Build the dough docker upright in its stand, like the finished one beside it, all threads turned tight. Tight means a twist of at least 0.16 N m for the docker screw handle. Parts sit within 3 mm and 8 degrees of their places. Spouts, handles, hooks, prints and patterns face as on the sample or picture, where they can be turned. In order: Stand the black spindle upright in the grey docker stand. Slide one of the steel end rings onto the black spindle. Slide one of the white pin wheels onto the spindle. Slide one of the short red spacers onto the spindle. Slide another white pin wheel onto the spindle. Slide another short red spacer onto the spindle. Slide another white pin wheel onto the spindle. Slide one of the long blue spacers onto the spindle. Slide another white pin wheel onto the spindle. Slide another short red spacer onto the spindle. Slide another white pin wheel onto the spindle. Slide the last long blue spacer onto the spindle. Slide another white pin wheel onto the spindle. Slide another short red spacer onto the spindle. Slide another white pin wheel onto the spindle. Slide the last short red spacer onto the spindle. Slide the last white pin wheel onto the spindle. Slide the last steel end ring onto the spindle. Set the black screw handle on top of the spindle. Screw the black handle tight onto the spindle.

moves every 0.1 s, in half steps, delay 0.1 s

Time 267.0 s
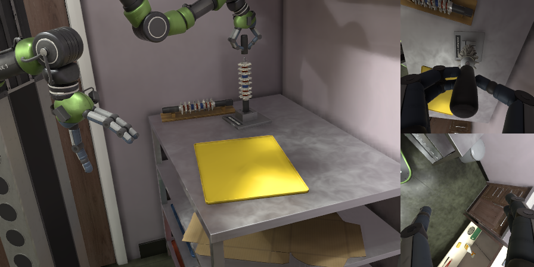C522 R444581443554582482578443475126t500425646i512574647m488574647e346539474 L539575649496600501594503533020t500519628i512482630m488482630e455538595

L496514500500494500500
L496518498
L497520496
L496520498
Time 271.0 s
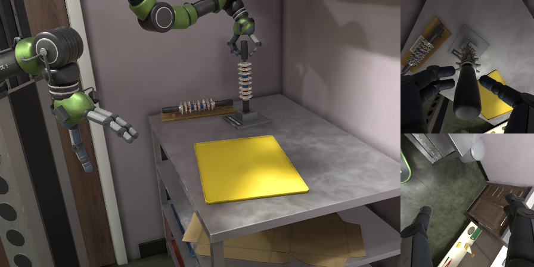C522 R444581443554582482578443475126t500425646i512574647m488574647e346539474 L538581649498600500591502458038t500528630i512473631m488473630e457534602

L499496497500344496500t500496498i500503499m500502499
L501496498502370496500t500492500i500508500m500507500
L504496497502418496500t500489500i500512500m500512500
L501496498502488496500t500490501m500511501
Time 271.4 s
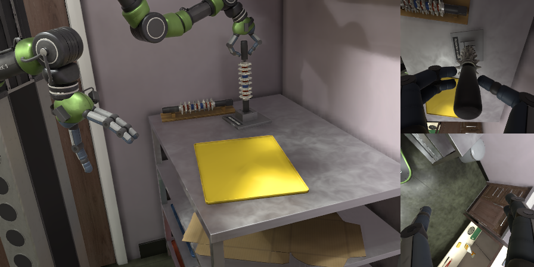C522 R444581443554582482578443474126t500425646i512574647m488574647e346539474 L538581649499600500597501526029t500523629i512477630m488477630e453538595

L497498496501562498500t500498500i500501500m500501500
L495498497500614500500t500497497i500501498m500500498
L496500498500644500500t500495495i500503497m500502497
L500498500498654499500t500494496i500505497
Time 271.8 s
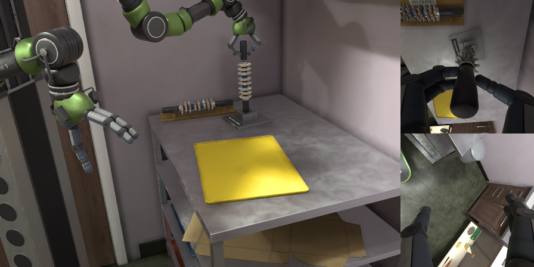C522 R444581443554582482578443475126t500425646i512574647m488574647e346539474 L538581649499600500600501496021t500519629i512481630m488481630e453538596

L501496498497660496500i500506498m500504499
L501494498497660496500t500495498
L499494497497660496500
L498494495496632498500t500497499i500503499m500502499
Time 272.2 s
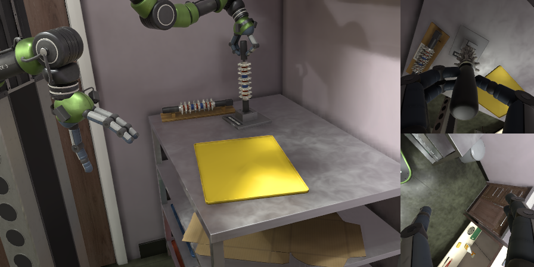C522 R444581443554582482578443475126t500425646i512574647m488574647e346539474 L538581649499600501552501415020t500519628i512481630m488482630e463527608

L498494495496584498500t500500499i500500499m500499500
L497496496498512499500t500501500i500499500m500498500
L498496499500440500500t500502500i500497500m500497500
L498496499500386500500t500503500i500496500m500496500
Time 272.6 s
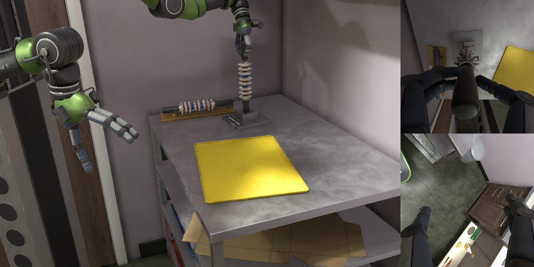C522 R444581443554582482578443475126t500425646i512574647m488574647e346539474 L539581649500600500531500405023t500520628i512480630m488480630e466523610

L496496498500356500500t500506500i500493500m500494500
L497496496499344497500t500506500
L497496496499342497500t500505501m500496501
L500498496499342497500t500499501i500502501m500502501
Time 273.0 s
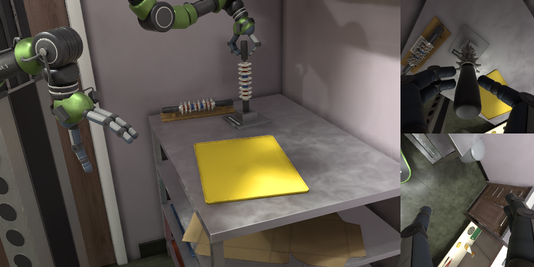C522 R444581443554582482578443475126t500425646i512574647m488574647e346539474 L538581649498600500591502458035t500526629i512474630m488474630e457534602

L499498497501342498500
L501496498502368496500t500492500i500508500m500508500
L501494498503418495500t500496500i500503500m500502500
L501496498502488496500t500497499i500502499m500502499
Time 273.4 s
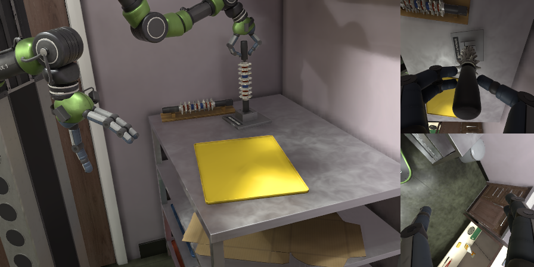C522 R444581443554582482578443475126t500425646i512574647m488574647e346539474 L538581649499600499597501526027t500522629i512478631m488479631e453538596

L499498497501560498500t500495497i500504498m500504498
L496500498500614500500t500493497i500506498m500506498
L496498498500644500500
L498496499499656497500
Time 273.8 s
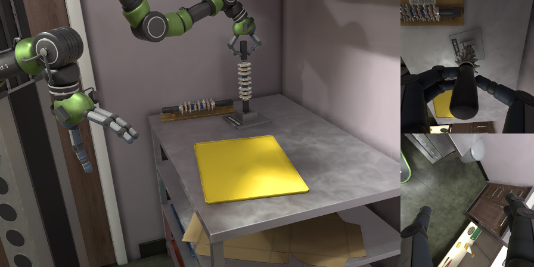C522 R444581443554582482578443475126t500425646i512574647m488574647e346539474 L538581649499600500600501496020t500519628i512481629m488481629e453538596

L499496497497660496500t500495498i500504499m500505499
L499496497497660496500
L499496497496660498500
L497496496496632498500t500497499i500502499m500502499
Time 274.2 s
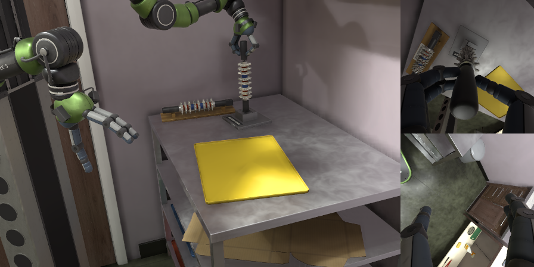C522 R444581443554582482578443475126t500425646i512574647m488574647e346539474 L538581649500600501552501414020t500519628i512481630m488482630e463527608

L498496495t500499500i500499500m500499500
L498496495498512499500t500501500m500498500
L497496496500440500500t500503500i500497500m500497500
L498496499500386500500t500504500i500496500m500496500
